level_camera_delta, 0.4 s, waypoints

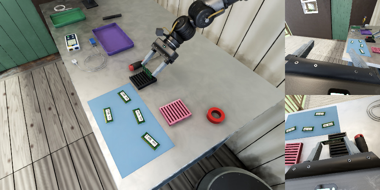R 17 500 514, -67 62 -42, -56 -4 83, 69. L 33 349 -164, -76 7 65, 64 26 72, 110. Camera 581, -2 80 59, 100 3 0

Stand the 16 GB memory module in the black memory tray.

R505524527496501500493 L500500499
